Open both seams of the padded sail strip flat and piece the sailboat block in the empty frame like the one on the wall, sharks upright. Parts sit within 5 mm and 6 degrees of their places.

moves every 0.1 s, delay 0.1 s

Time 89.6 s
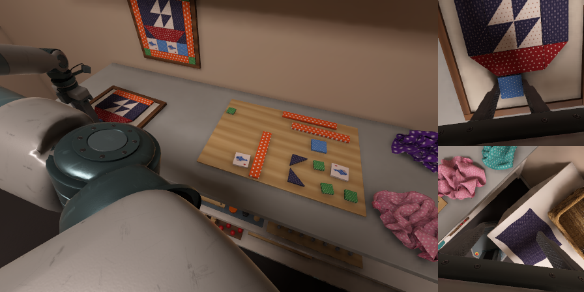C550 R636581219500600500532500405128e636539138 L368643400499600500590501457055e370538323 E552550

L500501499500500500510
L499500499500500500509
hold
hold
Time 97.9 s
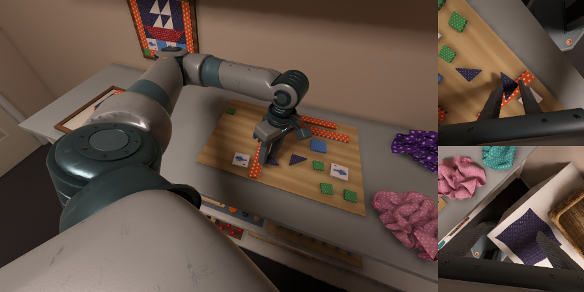C550 R635581218500600500532500405128e635539137 L534632347501600500420501441038e459571386 E552550

L430499533500480501500
L430499532500480501500
L430499531500481501500
L429499530500481500500
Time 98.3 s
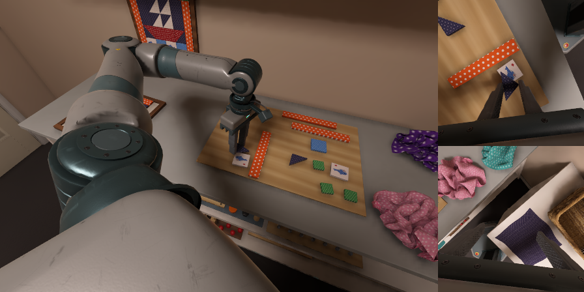C550 R635580219500600500532500405128e635539137 L510632359500600500436500423038e428562380 E552550

L428499530500481500500
L427498529500480500500
L425499529500481501500
L424498528501481501500
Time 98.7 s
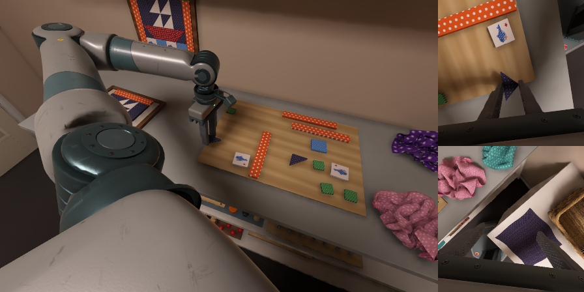C550 R635580219500600500532500405128e635539137 L489632368500600499453499412038e407553369 E552550

L423499527501481501500e446465448
L422499525501481500500e453469447
L422499525500480500500
L422499524500480500500
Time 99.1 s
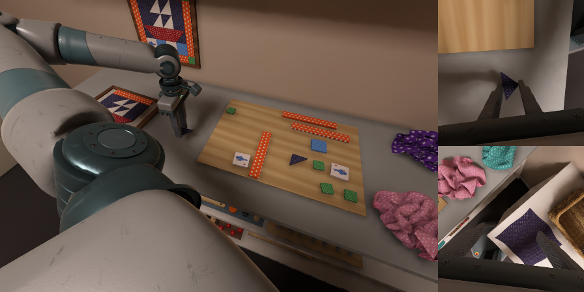C550 R635581219500600500532500405128e636539138 L459632379500600500477500403038e384538347 E552550

L421499523500481501500
L421499521501481501500e477483459
L421498520501481501500e480488462
L422498519501481500500e484492467
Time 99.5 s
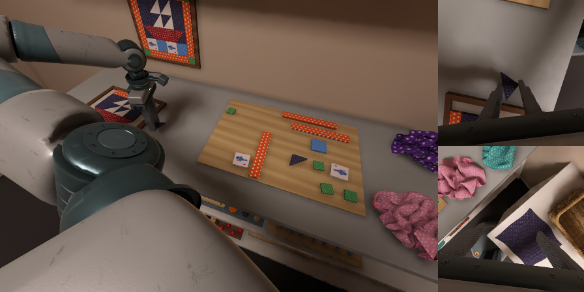C550 R635581219500600500532500405128e636539138 L432632387500600500500500400038e376532332 E552550

L424499517501481500500e488494473
L432501515501480501500e491497480
L443504511500481501500
L459507508500485501500
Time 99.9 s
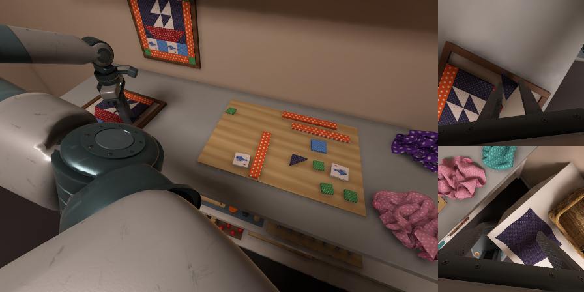C550 R635581219500600500532500405128e636539138 L407633393500600500524500403038e372530324 E552550

L473509505500489501500
L486508502
L494507500
L499504499501499500500
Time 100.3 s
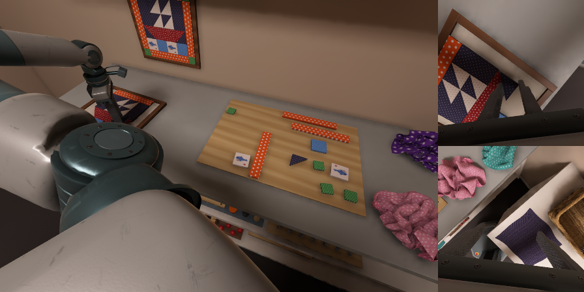C550 R635581219500600500532500405128e636539138 L400636394500600499533500406038e372531324 E552550

L500502499
hold
hold
hold
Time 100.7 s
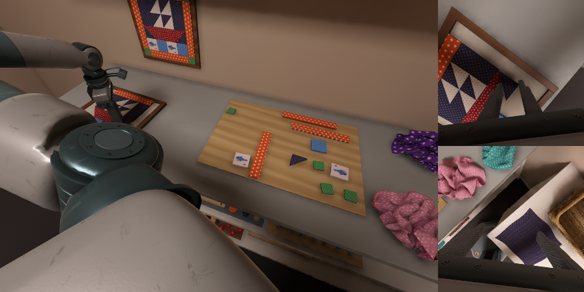C550 R635581219500600500532500405128e636539138 L400637394500600500534500406038e372531323 E552550

hold
L500499499
L501499499
L501499498
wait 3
L499503500
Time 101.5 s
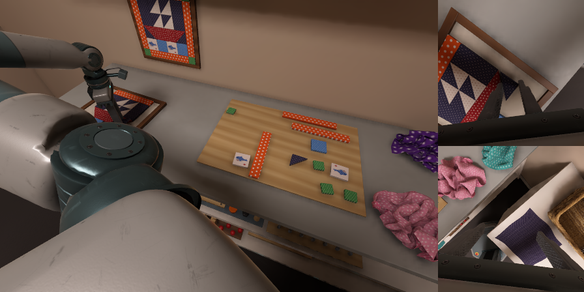C550 R635581219500600500532500405128e636539138 L401637394500600500534500406038e372531323 E552550

L499507501
L499510503
L499509503
L499507504
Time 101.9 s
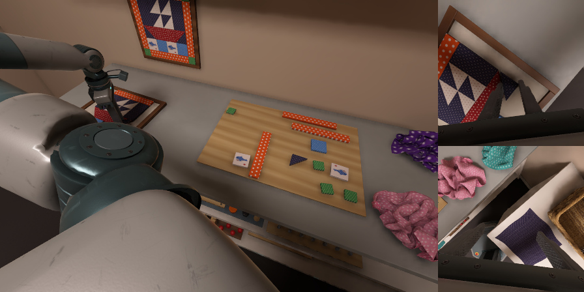C550 R635581219500600500532500405128e636539138 L401639394500600500534500406038e372532325 E552550

L498505503
L498504502
L499503501
hold
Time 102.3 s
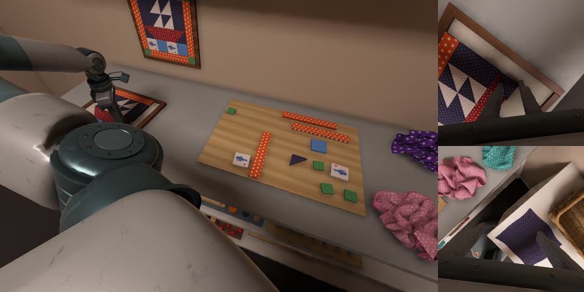C550 R635581219500600500532500405128e636539138 L400641396500600500534500406038e372533326 E552550

L500500500500500500510
L500500500500500500509
hold
hold
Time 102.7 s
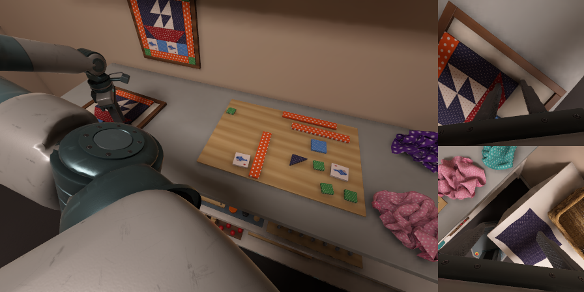C550 R635581219500600500532500405128e636539138 L400642396500600500534500406047e373533327 E552550

L499499499
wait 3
L502490498
L507481497
L523475493500502500500
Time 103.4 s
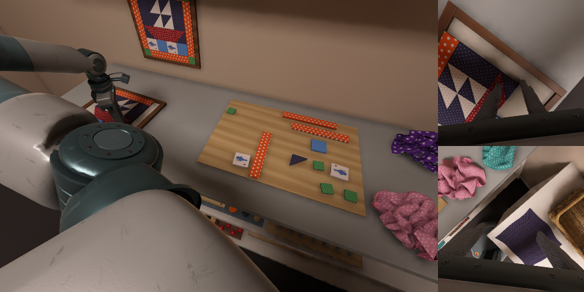C550 R635581219500600500532500405128e636539138 L400642396500600500534500406047e373533327 E552550

L541475488500503500500e501493499
L560480482500506500500
L572486479500507500522
L578493477500509500500
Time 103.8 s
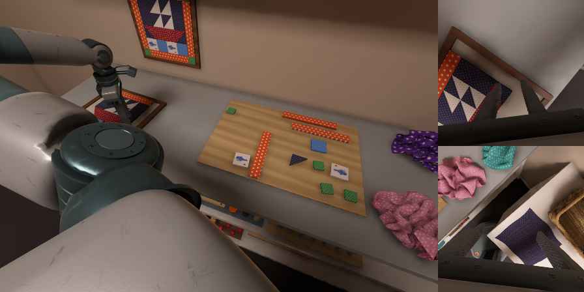C550 R635581219500600500532500405128e636539138 L415633392499600500529501404047e374530328 E552550

L580497476499509500500e515510532
L580499476499509499500
L580499476499508499500
L580499476500508499500
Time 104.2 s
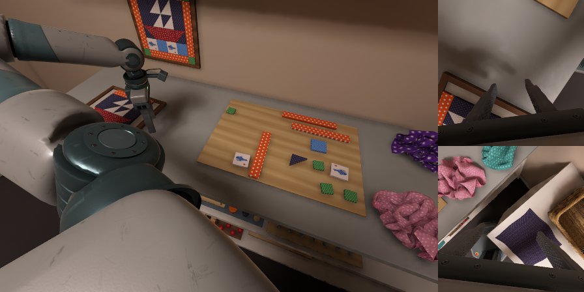C550 R635581219500600500532500405128e636539138 L439632385499600500520500402069e378532336 E552550

L580500476500509499500
L581500476500509499500
L581500477499509499500
L580499477500509499500
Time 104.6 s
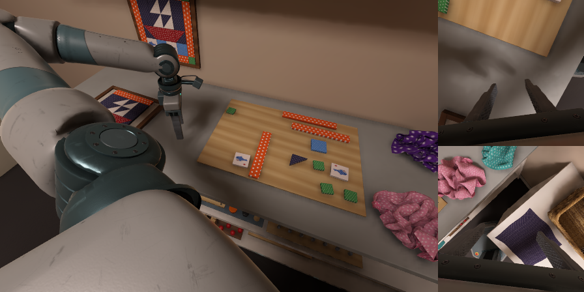C550 R635581219500600500532500405128e636539138 L467632377499600500510500401069e390541353 E552550

L580499477500509500500
L579499477500509500500
L579499477500508500500e580541544
L578499477500508499500e582533537
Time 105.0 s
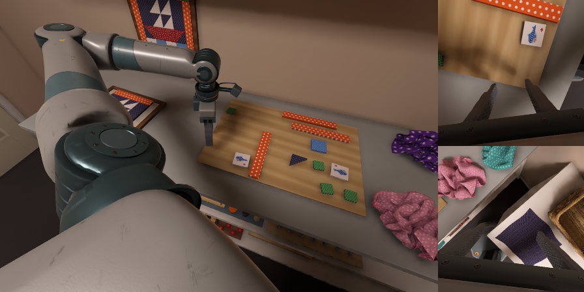C550 R635581219500600500532500405128e636539138 L499632368499600500498500400069e418559376 E552550

L578499477500509499500e588530530
L578499477500509499500e591527523
L579499476500509500500e592525517
L579500476500509500500e592521510
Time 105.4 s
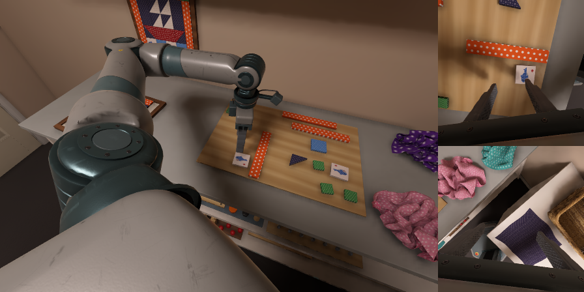C550 R635581219500600500532500405128e635539137 L523632361499600500489500401069e441567383 E552550

L580500476500509499500e591517503
L580499477500508499500
L580499477500508499500
L580499477500509499500
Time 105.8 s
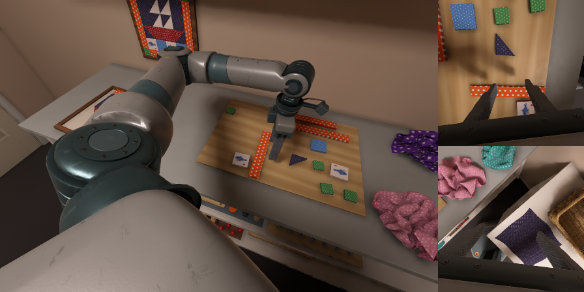C550 R635581219500600500532500405128e635539137 L550632353499600500479499402069e473573385 E552550

L579499477500509499500
L578499477501509499500
L576499478501508499500
L569501480501509499500
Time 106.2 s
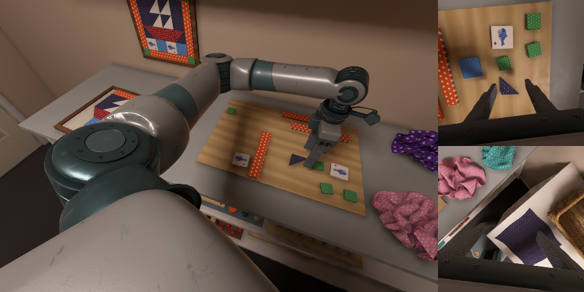C550 R635581218500600500532500405128e635539137 L578632345499600499469499405069e501575379 E552550

L558502484500508499500
L542505489500507498500
L527507494500505498500
L513507498
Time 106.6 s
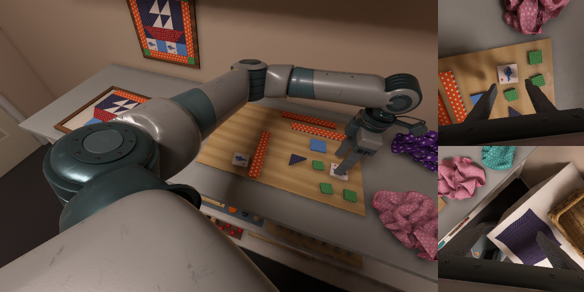C550 R635581218500600500532500405128e634539138 L601633339499600500459499409069e523575369 E552550

L505506499
L500504500
hold
hold
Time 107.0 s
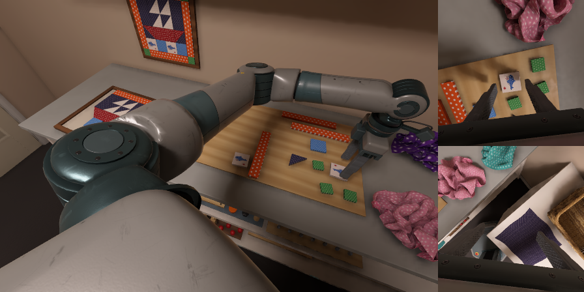C550 R635581219500600500532500405128e635539137 L604635338499600500457500410069e524576368 E552550

L499500501
hold
hold
hold
hold
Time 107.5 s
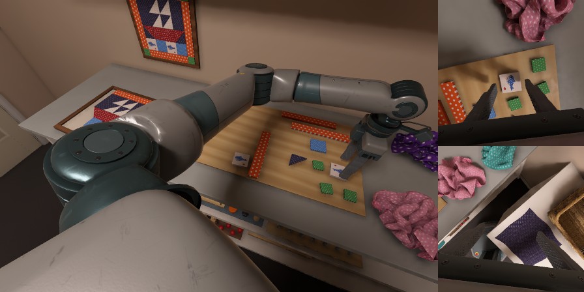C550 R635581218500600500532500405128e635539137 L604636338500600500457500410069e524576368 E552550

hold
L498499500
L497499501
hold
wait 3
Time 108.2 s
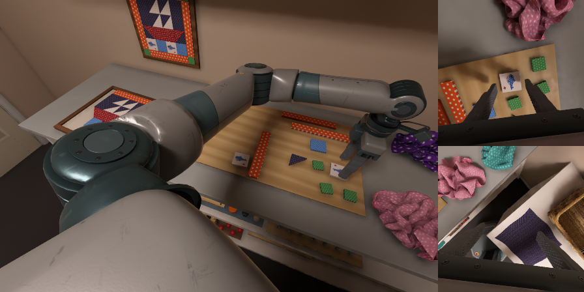C550 R635581218500600500532500405128e635539137 L603636338500600500457500410069e524576368 E552550

L499505500e502500499
L499512500
L499515500
L499514500
L499510500
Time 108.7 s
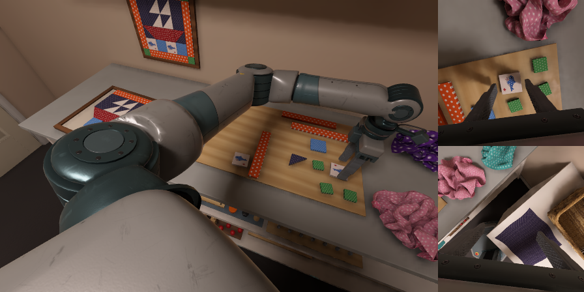C550 R635581218500600500532500405128e635539137 L603639339500600500457500410069e523578368 E552550

L499507500
L498504500
L498502500
hold
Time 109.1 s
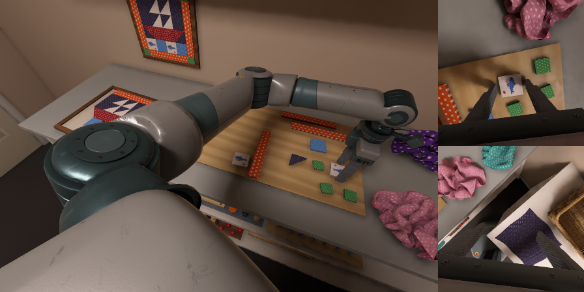C550 R635581219500600500532500405128e635539137 L603642338500600500457500410069e523579367 E552550

hold
L499499500500500500481
hold
hold
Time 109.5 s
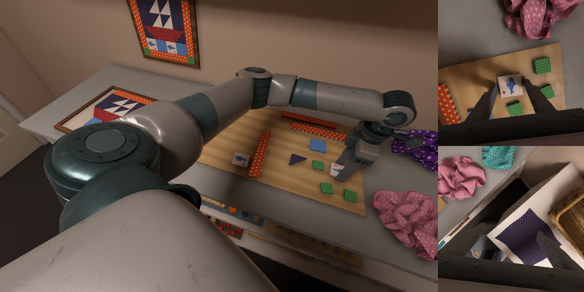C550 R635581218500600500532500405128e635539137 L603642338500600500457500410055e523579367 E552550

hold
L499500501500500500492
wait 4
L498491500500500500504
L494482501500499500500
L480474505500495500500
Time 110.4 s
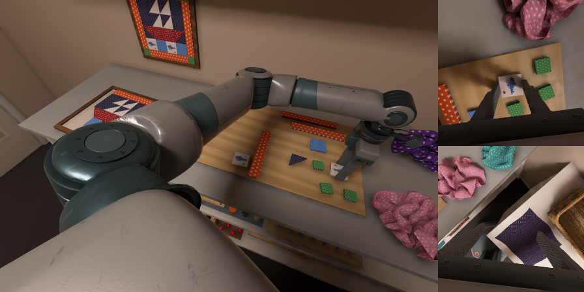C550 R635581219500600500532500405128e635539137 L603641339499600500457500410055e523578368 E552550

L462474510500489500500
L442479516500481500500
L430485519500475500500
L423491521499471501500e431499528
